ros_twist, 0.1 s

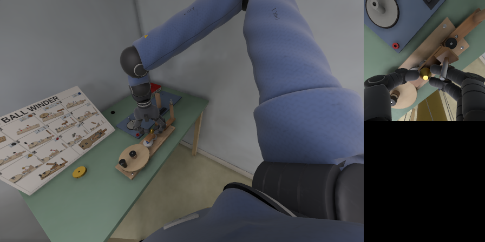R 573 -87 83, -1 1 -100, -28 -96 -1, 21, tips 0 -22 159, 15 21 160, -15 21 160. Base. Camera 129 -41 577, 63 -32 -70, -45 -89 0

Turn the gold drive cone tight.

twist: {linear: {x: 0.005, y: 0.002, z: 0.000}, angular: {x: -0.02, y: -0.03, z: -0.07}}
gripper: {position: 0.018}
thumb: {thumb_x: 0.000, thumb_y: 0.010, thumb_z: -0.006}
index: {index_x: 0.000, index_y: -0.013, index_z: -0.004}
middle: {middle_x: 0.000, middle_y: -0.012, middle_z: -0.004}
cmd_vel: {linear: {x: 0.000, y: 0.000}, angular: {z: 0.00}}
